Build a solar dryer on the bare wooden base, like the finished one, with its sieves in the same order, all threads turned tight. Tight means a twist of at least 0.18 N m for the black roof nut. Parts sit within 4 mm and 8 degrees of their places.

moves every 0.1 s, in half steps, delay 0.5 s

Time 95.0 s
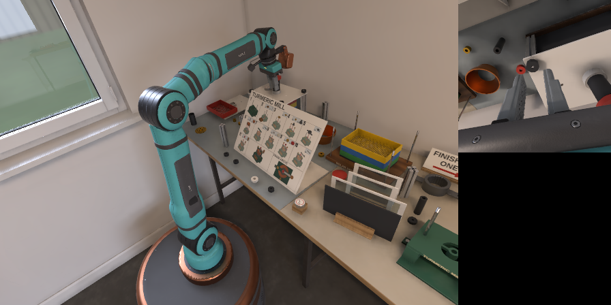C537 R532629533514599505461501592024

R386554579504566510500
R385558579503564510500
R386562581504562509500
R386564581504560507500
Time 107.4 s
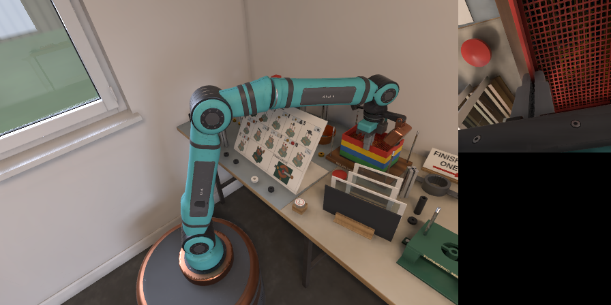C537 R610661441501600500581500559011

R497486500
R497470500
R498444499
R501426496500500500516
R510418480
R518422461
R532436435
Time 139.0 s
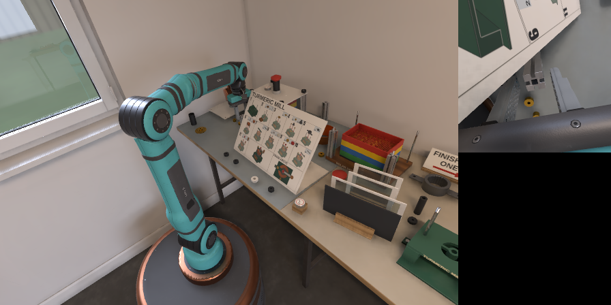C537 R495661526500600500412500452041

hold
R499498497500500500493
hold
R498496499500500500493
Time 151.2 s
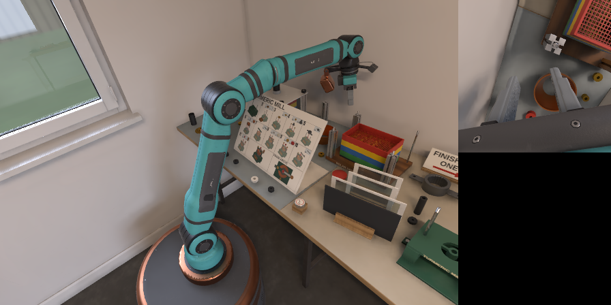C537 R613642500520598497483500401041

R462514582
R455524600
R454530600
R463534578
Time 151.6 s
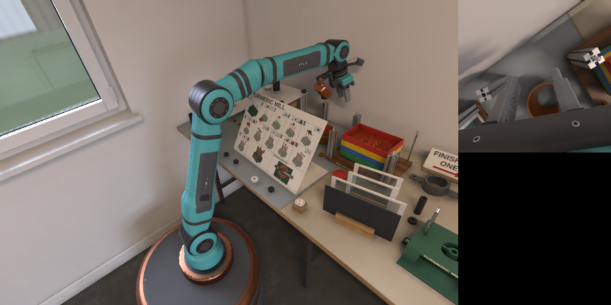C537 R610642510531594511532500405041

R475530548
R488520519
R496508505
hold
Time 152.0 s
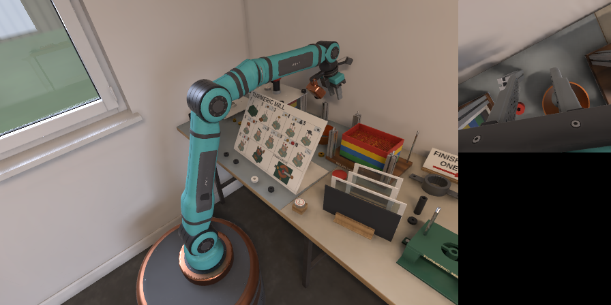C537 R604646524532594512537500407041

hold
hold
hold
hold
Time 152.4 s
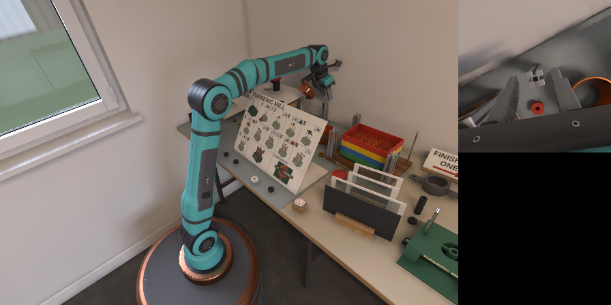C537 R600651533532594512537500407041

R501498496
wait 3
R498510499
R498526499
R498546499
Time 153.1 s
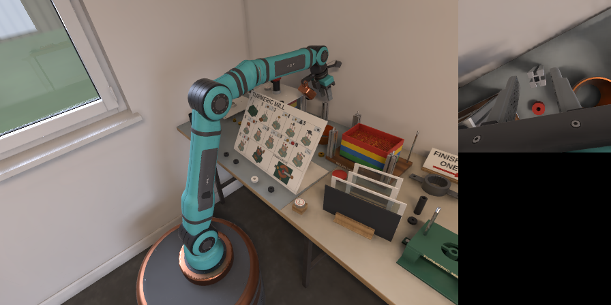C537 R600651533532594512537500407041

R496558499500502500500
R496554499
R497540497
R499520497
hold
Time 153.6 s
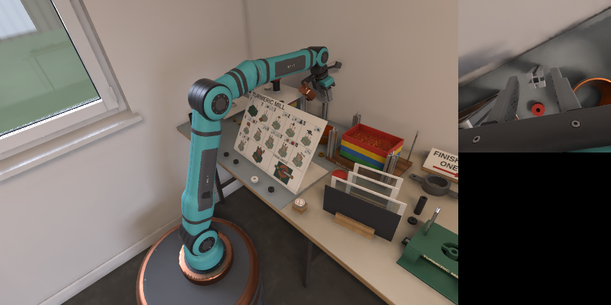C537 R600654533532594512537500407041

hold
hold
R498496499500500500493
hold
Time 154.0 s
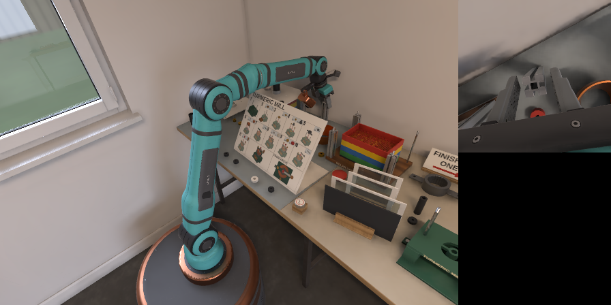C537 R600663533532594512536500407041

R500498500500500500493
hold
R499498497501500498493
hold
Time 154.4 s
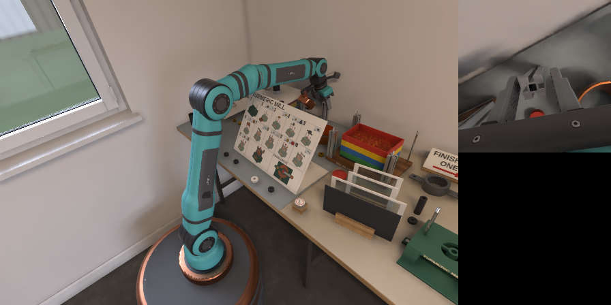C537 R600664533532594512536500407033

R499496497500500500493
hold
hold
R498496499500500500504
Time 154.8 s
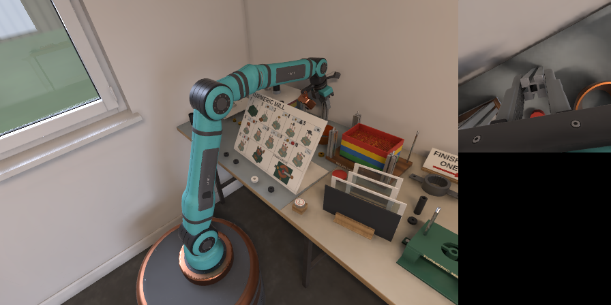C537 R600664533532594512536500407024

hold
hold
hold
hold
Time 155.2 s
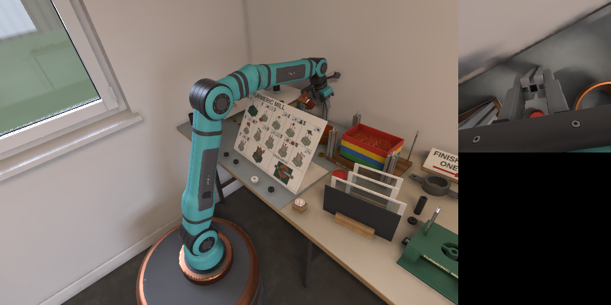C537 R600664533532594512536500407024

hold
R499486497
R499470497
R500438496
R501412492
R509388482503504499500
R516380470501510498500
R527378450501520498500
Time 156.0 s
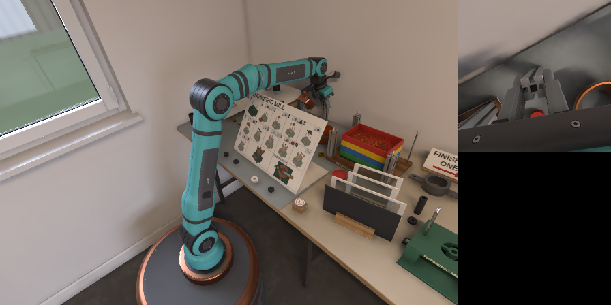C537 R600662533532594512536500407024

R536382434500530500500
R546390416500540500500
R554398403500546500500
R559408392500550500500
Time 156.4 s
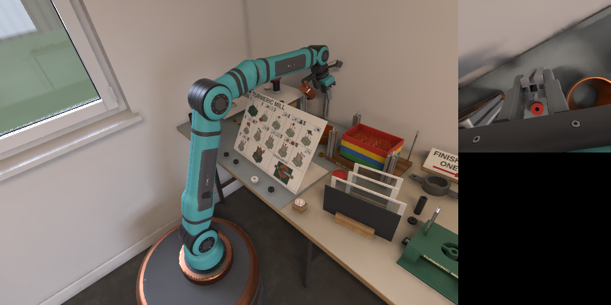C537 R601645530532594512534500406024

R562414385500552500500
R562422381500556498500
R565430378498556498500
R567442374498558498500
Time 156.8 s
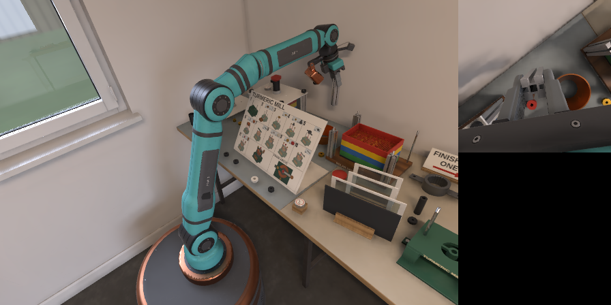C537 R609626517533594505513500401024

R570454372498558500500
R570466369500558500500
R570478367500556500500
R570494367499552498500
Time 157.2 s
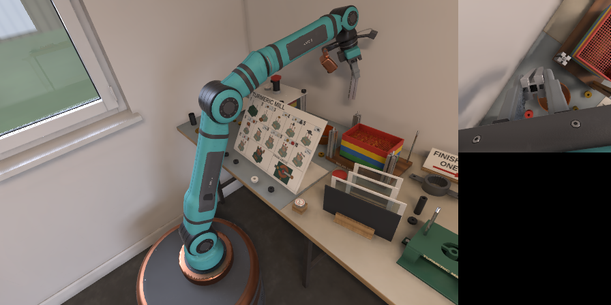C537 R620612497533594494480501402024

R571506367497550499500
R569520371497546500500
R567532375500542500500
R558542390500532500500
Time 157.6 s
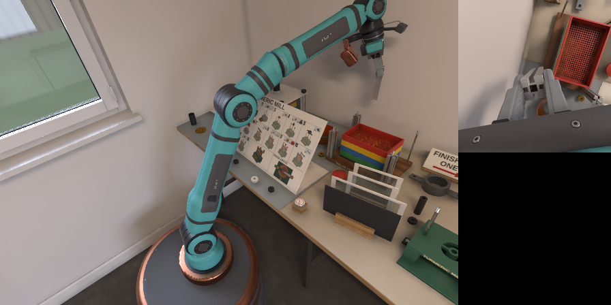C537 R633605474529594483448501415024

R546544412500522500500
R528540446498512499500
R515534471
R503518490
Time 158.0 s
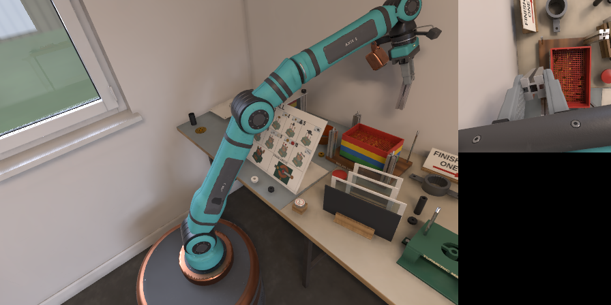C537 R646608451522594475426500433024

hold
hold
hold
hold
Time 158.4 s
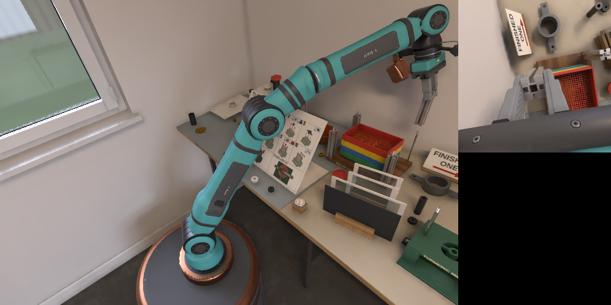C537 R653616439520594473419500442024

hold
R496496502
R495496504
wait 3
R497504500
R497514500
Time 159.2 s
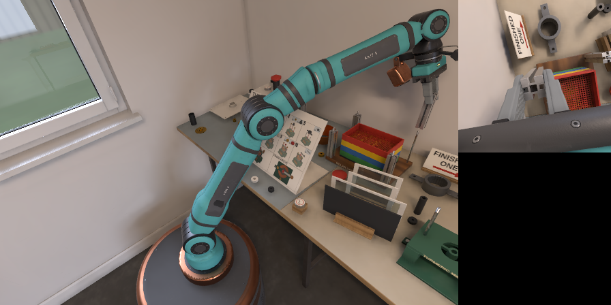C537 R653618438520594473419500441024

R497520500
R496518502
R496514502
R496510502
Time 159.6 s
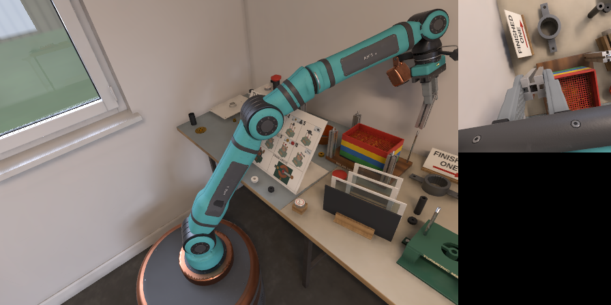C537 R653618439520594473419500441024

R497506500
hold
hold
hold
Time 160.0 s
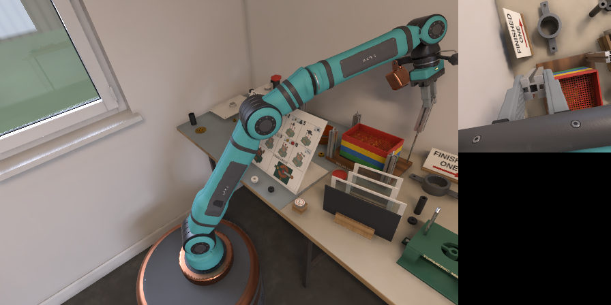C537 R653622439520594473419500441024

R497508500
R497524500
R497548500
R497562500
R494570501
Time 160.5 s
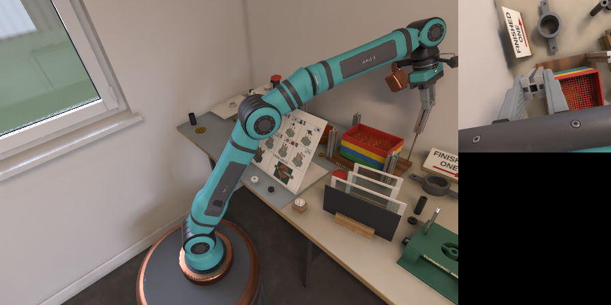C537 R653623439520594473419500441024

R496572502
R496574502
R497576500
R497574500
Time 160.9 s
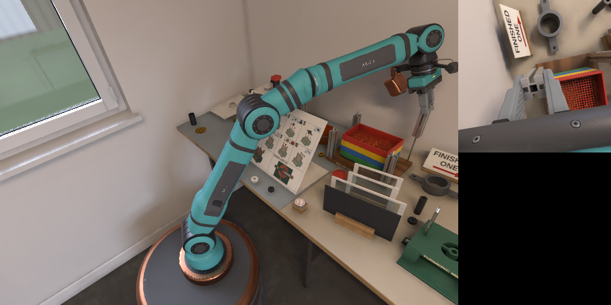C537 R653630439520594473419500441024

R496570499
R497560500
R497548500
R497532500
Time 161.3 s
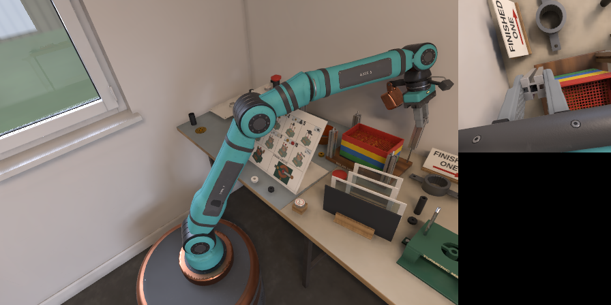C537 R653644439520594473419500441024

R496520502
hold
hold
hold
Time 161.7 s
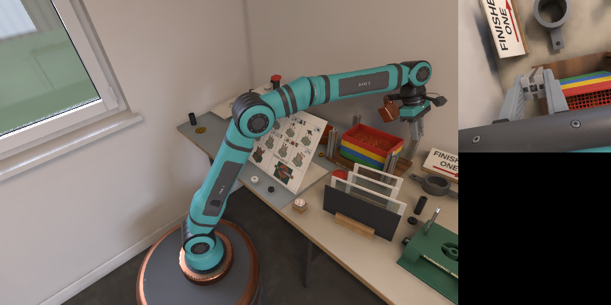C537 R653656439520594473419500441024

R497498500500500500514
hold
hold
hold
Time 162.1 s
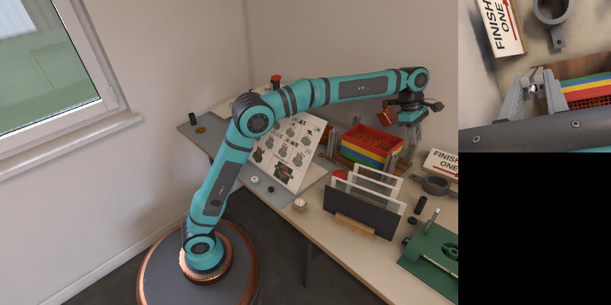C537 R652659439520594473419500441024

hold
hold
hold
hold
hold
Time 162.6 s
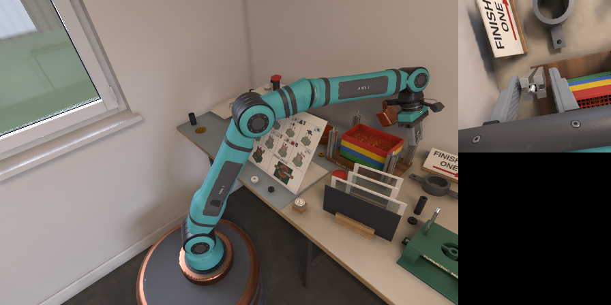C537 R652659439520594473419500441038

hold
R497484500
R497470500
R497446500
R497428500
R496414499
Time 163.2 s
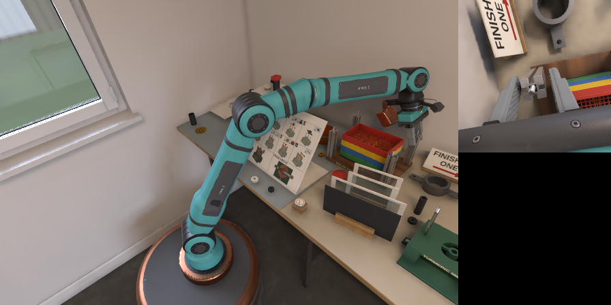C537 R652659439520594473419500441038

R491410496500500500493
R476418485502500501500
R458428472503498502495
R431448455508494506500
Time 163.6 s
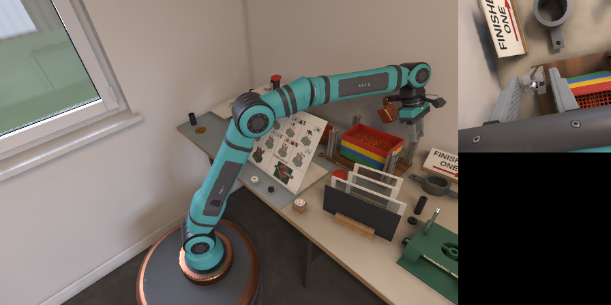C537 R652652439520594473419500441038

R408466440513488509500
R389488428518484516500
R382500421521482519500
R377512420523482522500
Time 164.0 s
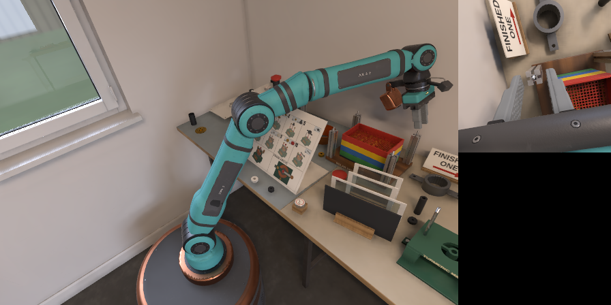C537 R649638437519595474419500441026

R377518422523482522500
R382526424521484519500
R393538432517486517500
R416552445
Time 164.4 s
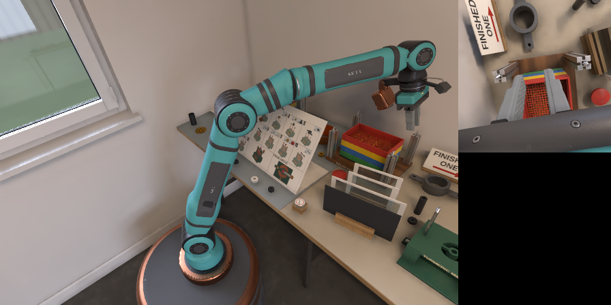C537 R632634425514598484425500434026

R439562458504496507500
R464556476
R481542488
R493522498
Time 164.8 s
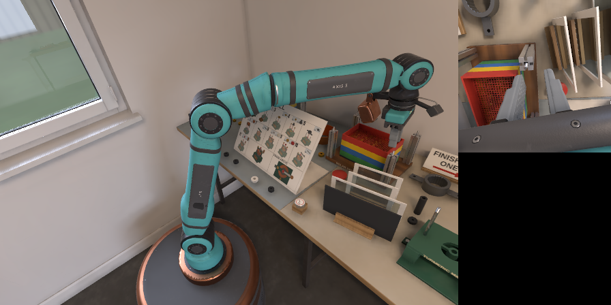C537 R612639411503600498432501427026

R497508500
hold
hold
hold
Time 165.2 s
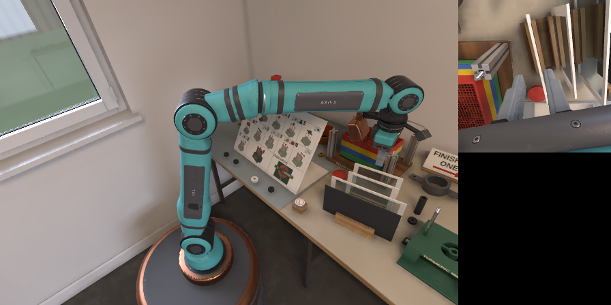C537 R604649405500600500433500426026

R497508503
R497518503
R497536503
R497544500
R497542500
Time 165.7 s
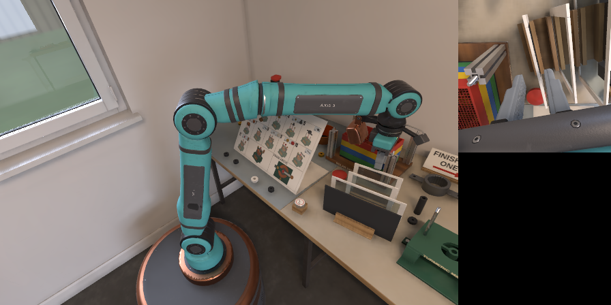C537 R604651405500600500433500426026

R497530500
R497516500
hold
hold
